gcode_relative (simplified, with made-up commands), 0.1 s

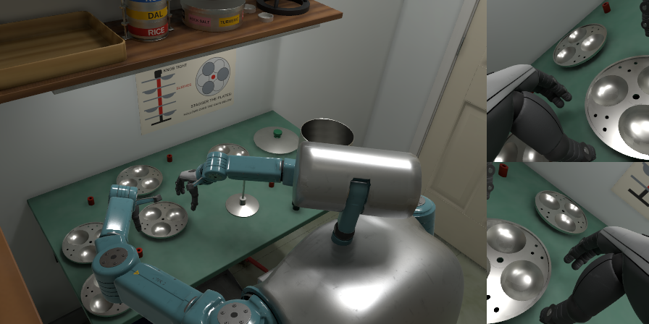R 696 -31 58, 1 15 -99, 100 -3 0, 70, tips 15 4 125, 21 89 126, 4 90 125. L 711 148 58, -3 -15 -99, -99 14 0, 70, tips 15 -5 124, 21 -89 126, 4 -89 125. Base. Camera -206 500 1042, 60 -51 -62, -61 -79 6

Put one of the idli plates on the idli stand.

T1 G91 G1 X0.1 Y0.9 Z-9.2 A0.0 B0.0 C0.0 S70.5
T2 G91 G1 X0.4 Y-2.2 Z-9.2 A0.0 B0.0 C0.0 S70.1
